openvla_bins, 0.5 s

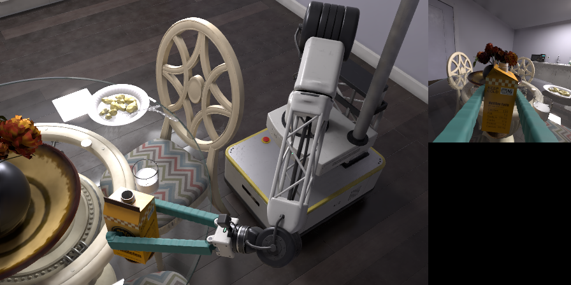R -230 207 1110, -92 -6 39, 33 -66 67, 96. Camera 1853, 1 -68 -74

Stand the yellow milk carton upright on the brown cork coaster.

128 137 138 133 131 126 107
